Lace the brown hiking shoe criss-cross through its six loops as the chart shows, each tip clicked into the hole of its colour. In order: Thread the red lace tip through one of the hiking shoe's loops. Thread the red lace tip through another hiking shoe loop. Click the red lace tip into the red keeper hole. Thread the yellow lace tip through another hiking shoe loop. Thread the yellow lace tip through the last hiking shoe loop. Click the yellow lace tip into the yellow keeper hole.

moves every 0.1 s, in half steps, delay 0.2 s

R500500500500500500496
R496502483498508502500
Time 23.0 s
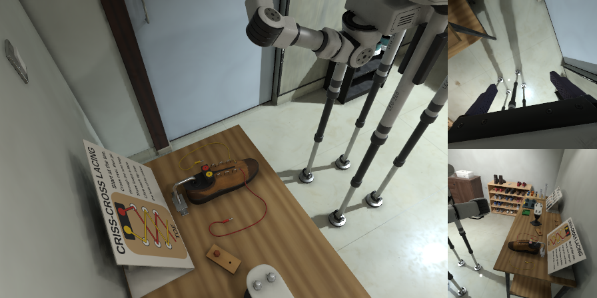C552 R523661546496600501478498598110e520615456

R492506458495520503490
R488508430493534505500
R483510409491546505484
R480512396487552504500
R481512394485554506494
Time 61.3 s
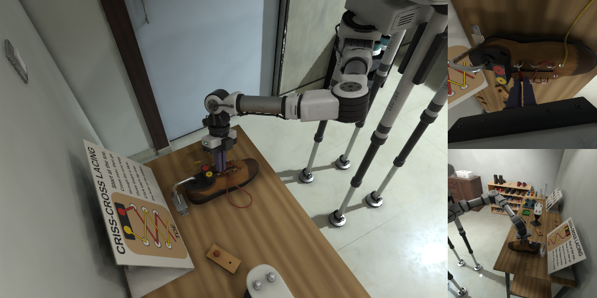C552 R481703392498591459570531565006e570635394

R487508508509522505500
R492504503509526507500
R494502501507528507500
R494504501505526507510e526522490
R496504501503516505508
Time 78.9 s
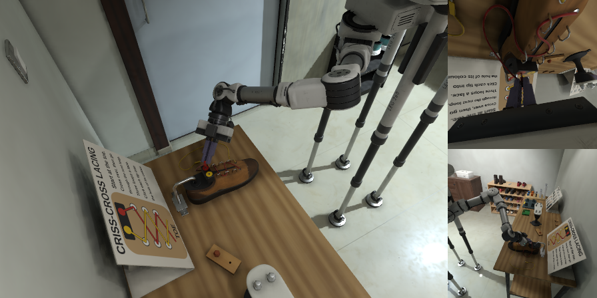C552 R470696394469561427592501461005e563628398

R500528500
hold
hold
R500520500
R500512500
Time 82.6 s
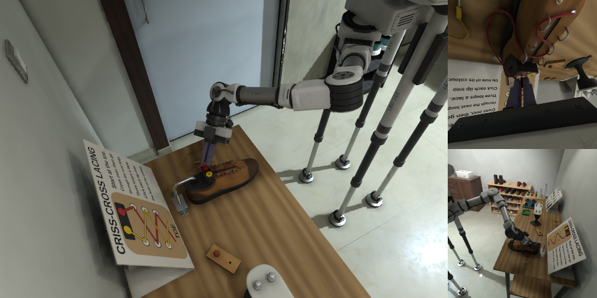C552 R469697393471569434592501461006e565629397

hold
R500508500
R500514500
R500518500
R500522500502500498500
R500522500
hold
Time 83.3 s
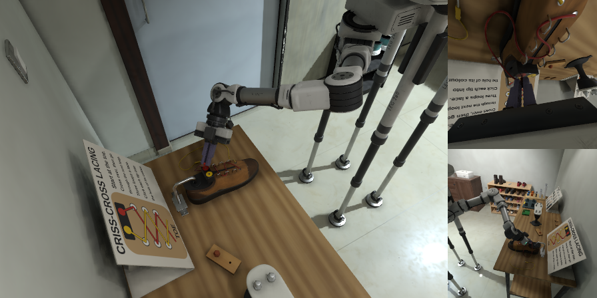C552 R469697393471568433592501461005e565629397

hold
hold
R500508500
R500504500
R500498500
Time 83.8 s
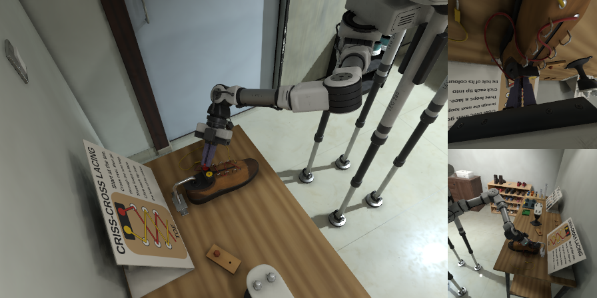C552 R469699393471568433592501461005e565630397

R500496500
R500494500
hold
hold
R500498500
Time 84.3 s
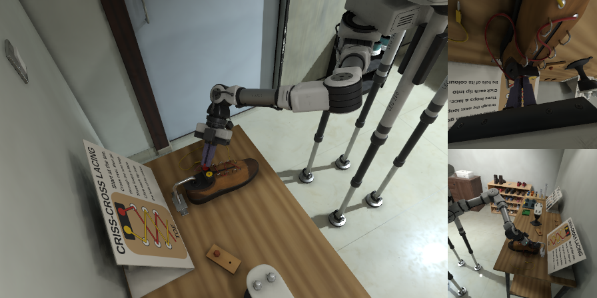C552 R469699393472570434592501461005e565629397

R500500500498500500510
hold
hold
hold
hold
hold
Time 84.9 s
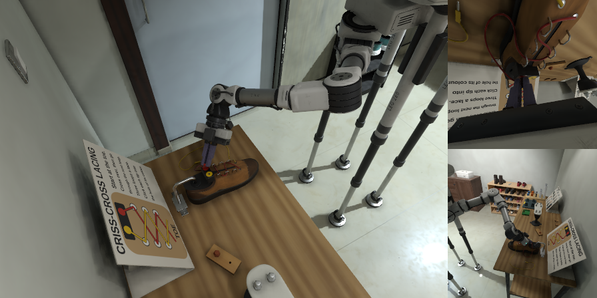C552 R469699393472570434592500461005e565629397

R502500502
R505488509
R508472517
R509464523
R509462523
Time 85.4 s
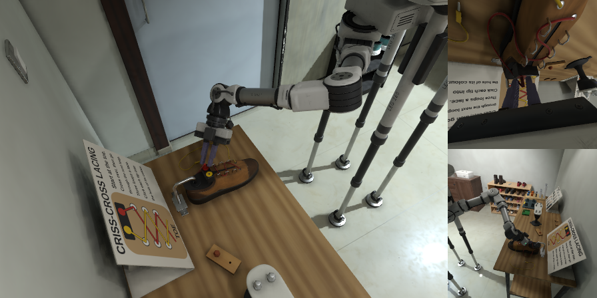C552 R469698393472570434592500461015e565629397

R509466521
R505476519502502498500
R493500519510510487500
R481522523516522476503
R474532527520528471500
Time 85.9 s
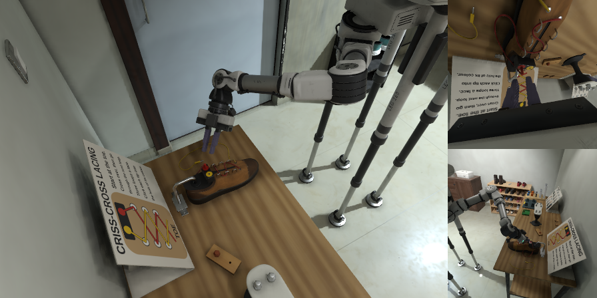C552 R472689400472570434592500460015e566623398

R474532529522530471504
R474532529524532473500e480532499
R474532529524534475500
R474532529523534477500
R474530529523536479503
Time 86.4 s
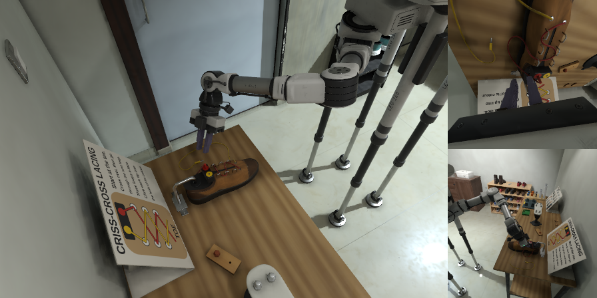C552 R466696407477587455577488438019e561628399

R476532529525536481500
R476536527525534483500
R474546525524532487500
R475556523521530491500
R482566514513520494500
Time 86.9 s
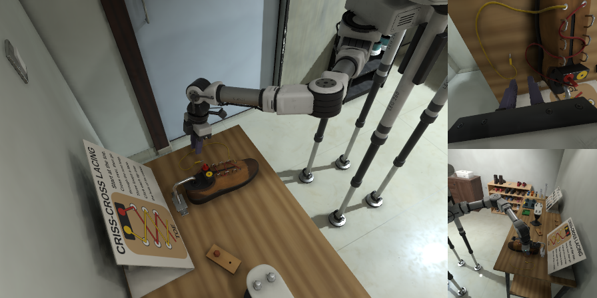C552 R459705415485597483551492414022e555637400

R487568504507510497500
R492558499
R494544497
R498524498
hold
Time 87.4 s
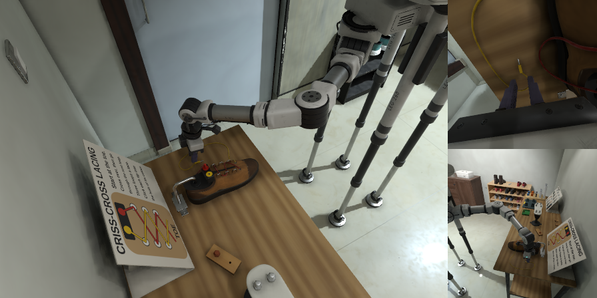C552 R454721418489599496536501407022e549649403

hold
hold
hold
R500512502500502500507
R499524504500506500509
R499528504500506500500
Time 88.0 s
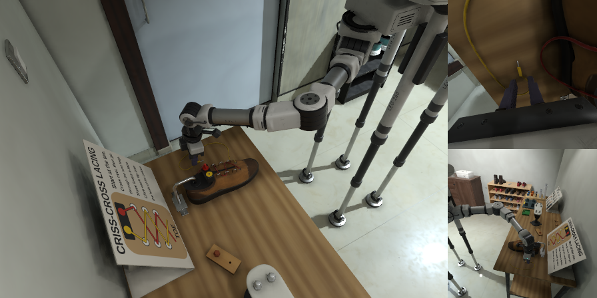C552 R454724417489599496537500407022e549651403

R498522502
R500512500
hold
hold
R500502500500500500468
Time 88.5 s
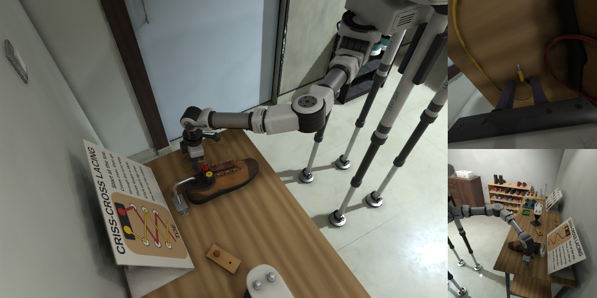C552 R454729418488599496533500406031e548653403

hold
hold
hold
hold
hold
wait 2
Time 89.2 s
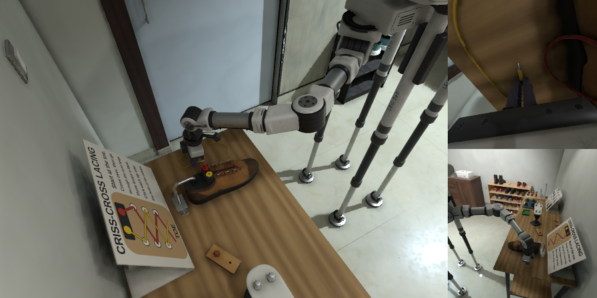C552 R454729418488599496533500406006e548653403

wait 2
R502478500
R506454503
R507430505
R509420509
R516416512
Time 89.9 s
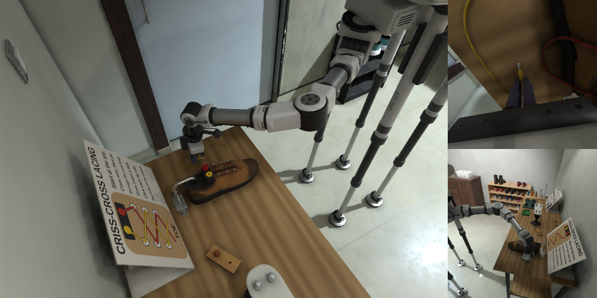C552 R455723418488599496534500406006e549651402

R523418511
R521434509
R513454508
R507478505
hold
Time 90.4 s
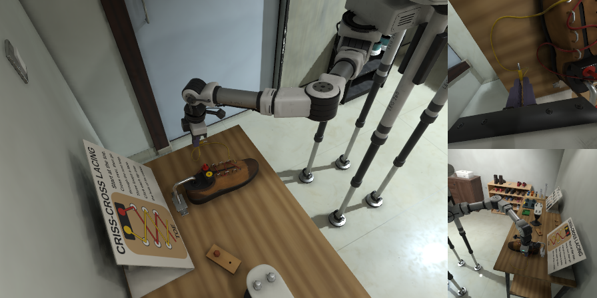C552 R459703421488599496533500406006e554639400

hold
hold
hold
R512498500505462505500
R524496499513420508500
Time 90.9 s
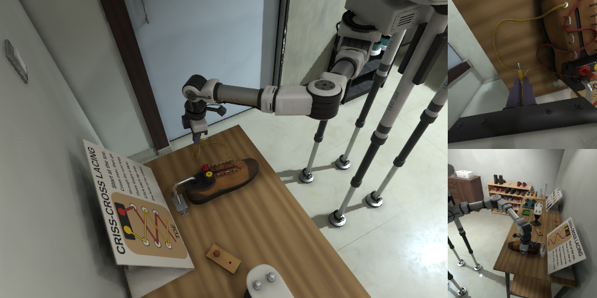C552 R460701422488599496533500406006e554638400

R530494500517402510500
R532494501519400511500e541500480
R532494501521398511500
R532494501523398509500
R530494502525398510500
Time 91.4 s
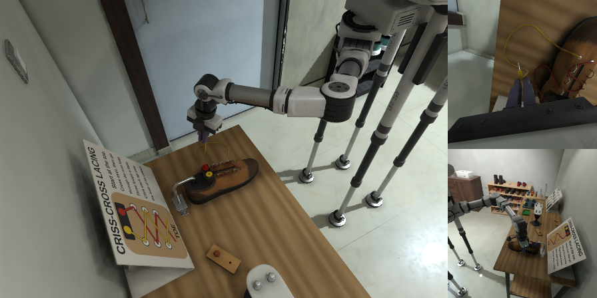C552 R467700422483598498588515455006e562637396

R530494502527398508500
R532494501527398508500
R533494499527400506500
R532494501529400506500
R532494501532400504500
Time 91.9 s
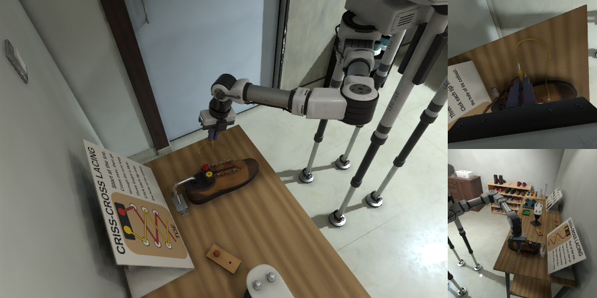C552 R475698422475597501585521549006e574635392

R530494502534400505500
R530494502536402505500
R532494503536402505500
R532494501536402503500
R530494500538402501500
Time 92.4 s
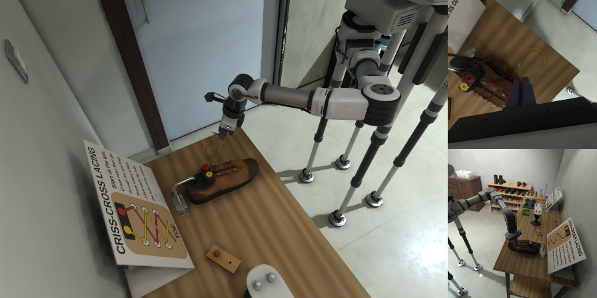C552 R483696422469595504519502598006e586634390

R530496500540404502500
R532496501542404502500
R532494501542406500500
R529496498543412498500e545510498
R523498495543418498500e543518498
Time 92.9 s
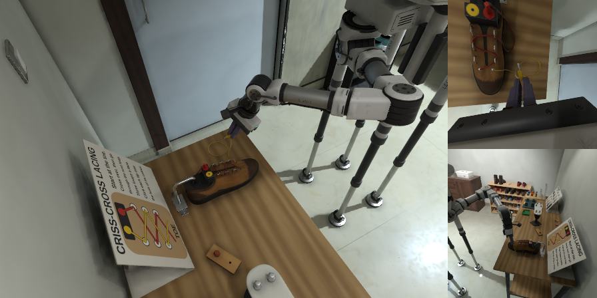C552 R492695422462592507430466563006e599634389

R516504488543428496500
R511512479543442494500
R500520470541464494500
R489526462539482493500
R484528457533496495500
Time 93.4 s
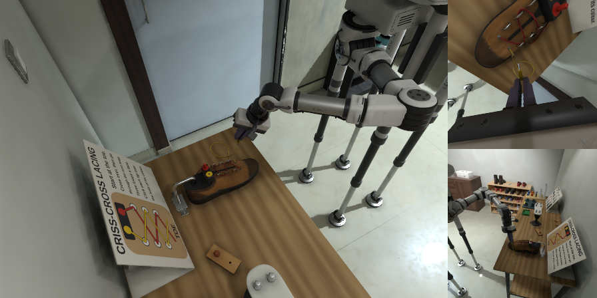C552 R497696419458589517409459492006e609639388

R482528459529504496500
R483524463525506497500
R486520472518504499500
R492512483510502499500
hold
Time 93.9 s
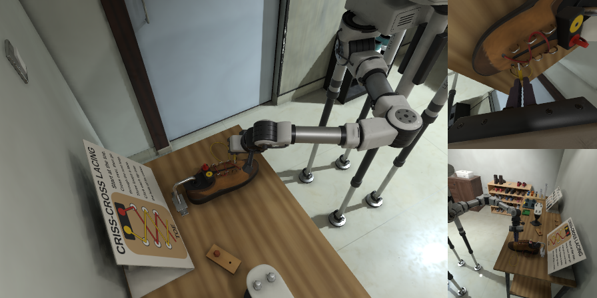C552 R493703408462583541408467480006e606654387

hold
hold
hold
R499508490499498496500
R499516480497498493500
R497518475495496493500
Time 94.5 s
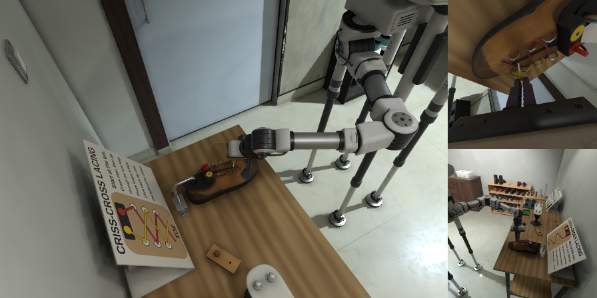C552 R492704407462582544407468480006e605656387

R499516478493492495500
R499512480488486496500
R499510482486482496500
R498508488487478494500
R497504492486476496500
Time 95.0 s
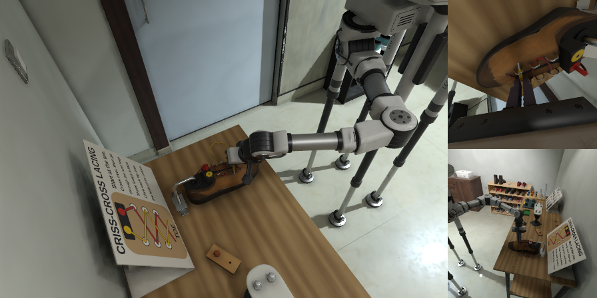C552 R491708401464586535408471474006e603654387

R497504492486474498500
R497504492486476498510
R499502496492484499508
hold
hold
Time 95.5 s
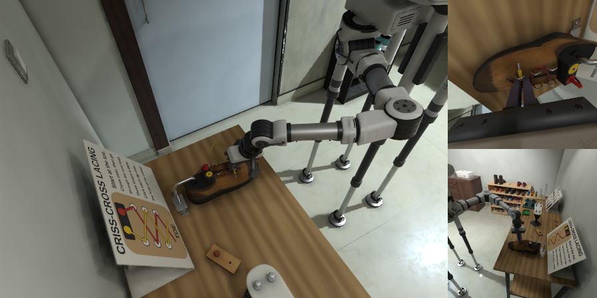C552 R491710399461591516414470458006e604646387

R500496498
R509480495
R518466490498500498503
R521478479496496497500
R520500471492494499504
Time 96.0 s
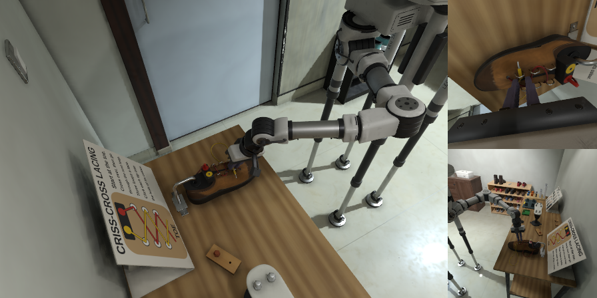C552 R492707398461591515415470457014e605644387

R516510470492494499500
R511510477496494497500
R506506487
R503502494498500500500
hold
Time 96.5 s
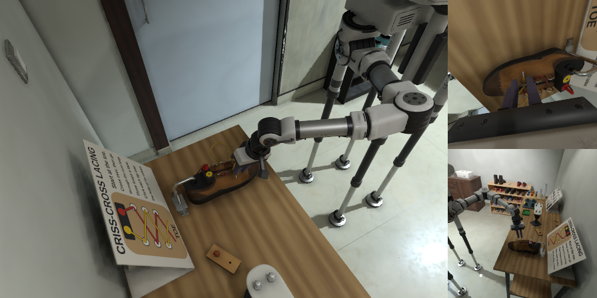C552 R496707391462592509416470454018e609641388

hold
hold
R492512501500502500500
R488522500
R486524502500502500500
R490520501
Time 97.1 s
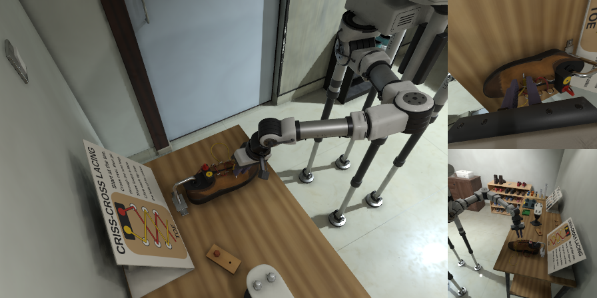C552 R496707391462592508416469455018e608641388

R496512501
hold
hold
R500500500500500500482
hold
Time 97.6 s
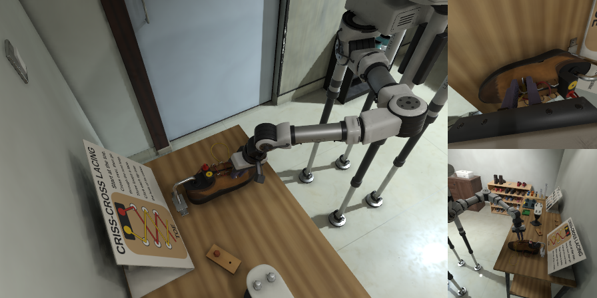C552 R494712391462592509416469456018e606643387

hold
hold
hold
hold
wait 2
R506506485
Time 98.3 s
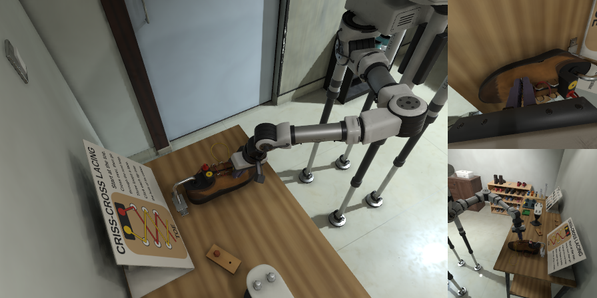C552 R494712391462592509416469456006e606643387

R513510467498502498500
R523506449488508486500
R531498436477514475500e480474501
R531506436472518468500e461464503
R527520441471518466500e451468503
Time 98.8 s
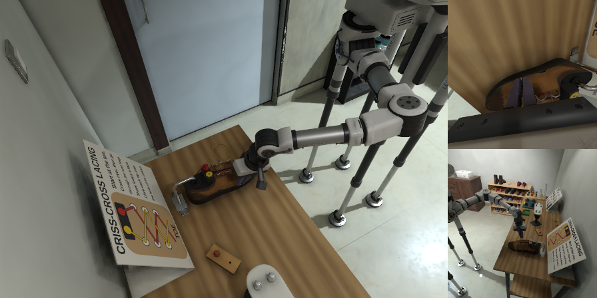C552 R497713385466594506413471459006e606643388

R519536452469520465500
R513546463469520465500
R508548473476514470500
R505544480483510479500
R503538490491506491500
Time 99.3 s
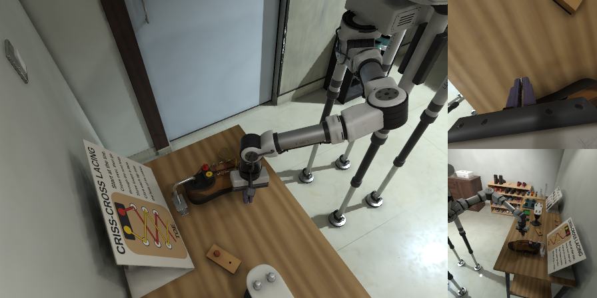C552 R503721370497598481402494483006e593637388

R502528498496502497518
R500516500
hold
hold
hold
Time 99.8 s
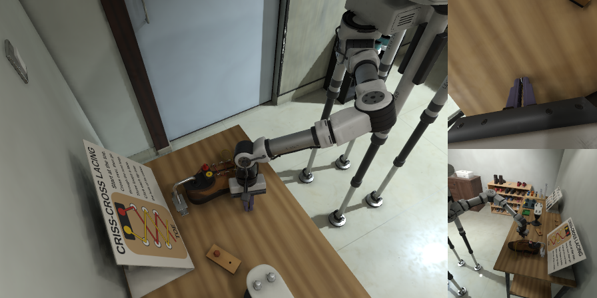C552 R504728368503597476401500486007e586639389

hold
R499498504502500500500
R498492514508500501500
R497488524514500502500
R496492530520500503500
R496498530522500503500
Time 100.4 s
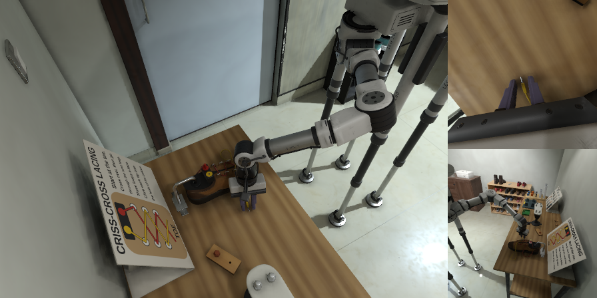C552 R503728369503598478401500486024e587639389

R497502520514500502500
R499500508506500501500
hold
R500500498
hold
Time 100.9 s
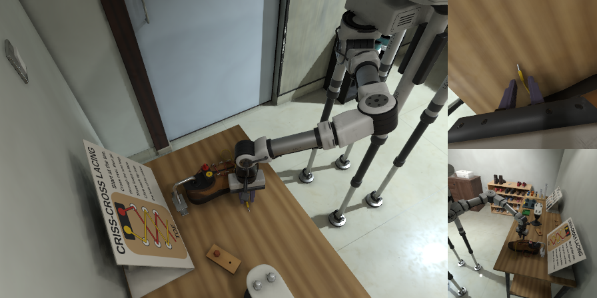C552 R502727375501600491401500486024e588641388

hold
hold
R498510502500492500500
R498520502500486500476
R498516502500488500500
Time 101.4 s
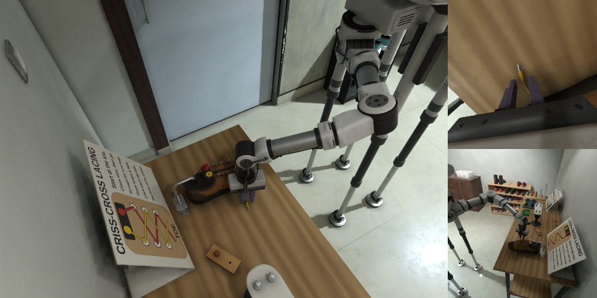C552 R502727375501600491401500486024e588641388

hold
hold
hold
hold
hold
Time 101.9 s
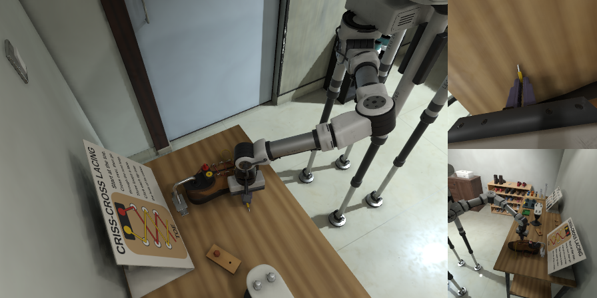C552 R502729375502600492402500479006e587642388

hold
R501478494
R506448489500502500500
R514420486496508499500
R525406483494518501500
R535400481490530503500
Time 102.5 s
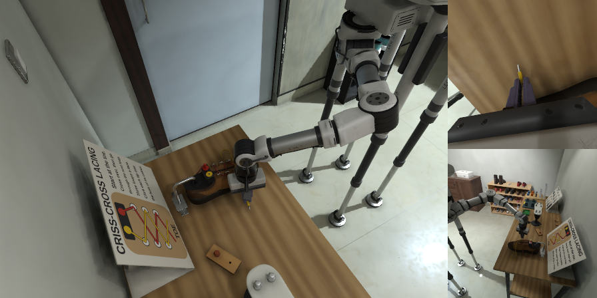C552 R503722374502600491402500480006e588640388

R542398478486540502500
R546398478484544502500
R546398478484544500500e573464514
R546398478482544497500e573486512
R546398478480544497500e569502510
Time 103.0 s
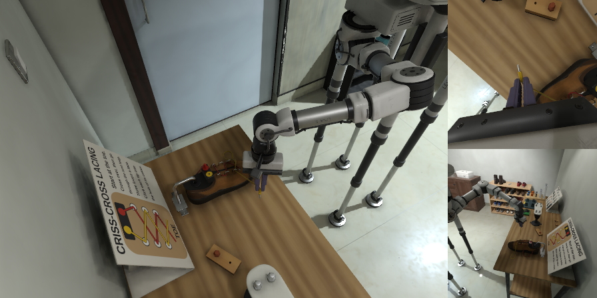C552 R513695368494598479401497513006e603623391

R546398478480542495500e565492515
R546398478480542495500e558492516
R546396478479542493500e556496516
R546398478477542493500e552486521
R546398478477540491500e549480525
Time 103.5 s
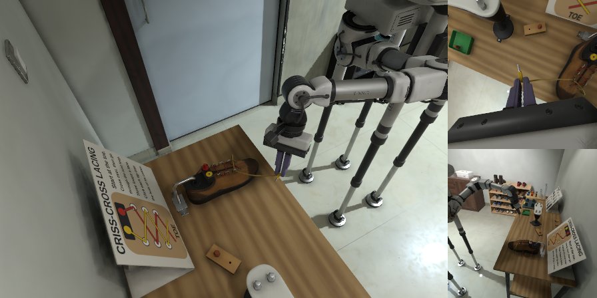C552 R526667362486593466414506551006e622621395

R546396478477540491500e540500516
R546398478475538488500e537504513
R544406478475534488500
R533426484481528491500
R521448491487520494500
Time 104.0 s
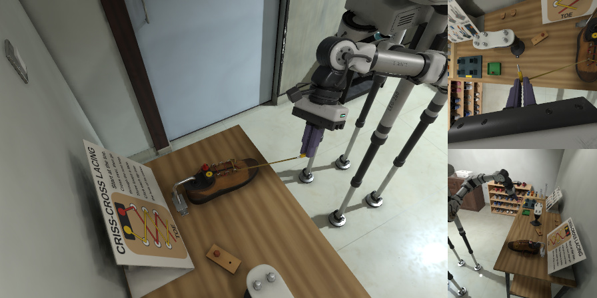C552 R538639357478585452440527575006e634619400

R511474493
R503494496498502498500
hold
hold
R500500500
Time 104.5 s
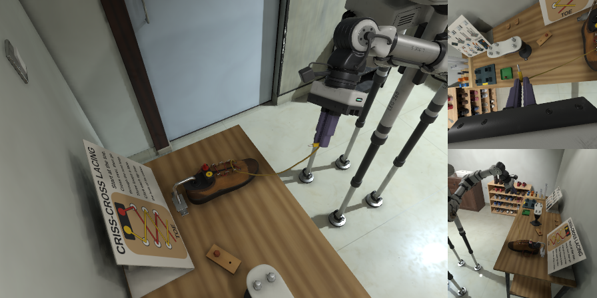C552 R542630355476582448450535579006e638616403

hold
hold
hold
hold
hold
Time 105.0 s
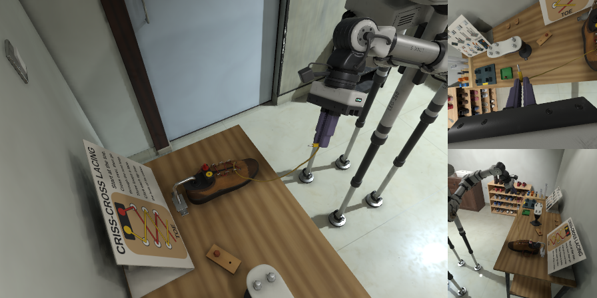C552 R542630355476582448450535579006e638616403

R488522512499510494500
R474546527496522485500
R462566537495530481500
R458574540495536477500
R455578544493540475500
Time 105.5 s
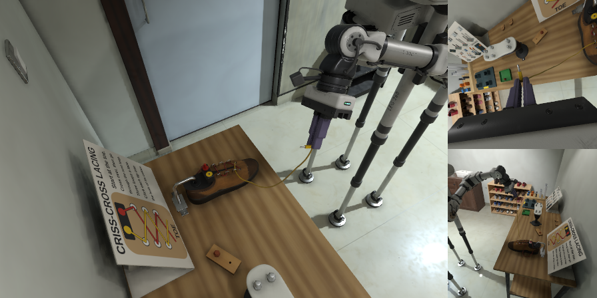C552 R539636358476583449461540583006e637617402

R455580546493540477500
R455580546493540477500
R455580546495540477500
R455580546495540477500
R455580544495540477500
